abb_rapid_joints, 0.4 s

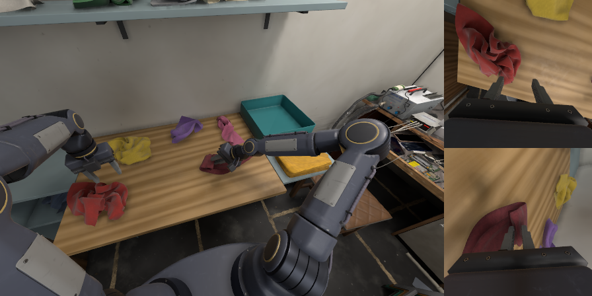R joints 45 43 48 112 -23 13 40, 516 -123 823, 43 61 -66, 38 54 75, 15. L joints -34 25 -46 90 -2 69 6, 467 276 940, 0 0 -100, 25 -97 0, 60. Torso joints 409. Base. Camera 49 -23 1422, 65 -19 -73, -28 -96 0
T_ROB_R: MoveAbsJ [44.5,42.6,48.2,112.4,-23.3,13.2,40.2], vmax, fine, tool0;
T_ROB_R: g_MoveTo 15.1;
T_ROB_L: MoveAbsJ [-33.8,24.6,-46.4,90.0,-2.3,69.1,5.6], vmax, fine, tool0;
T_ROB_L: g_MoveTo 60.4;
Set_torso [409.0];
Set_base [0.0,0.0,0.0];

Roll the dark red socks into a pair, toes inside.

T_ROB_R: MoveAbsJ [49.3,40.9,52.0,113.8,-22.2,15.4,38.6], vmax, fine, tool0;
T_ROB_R: g_MoveTo 15.5;
Set_base [0.1,-0.1,0.0];
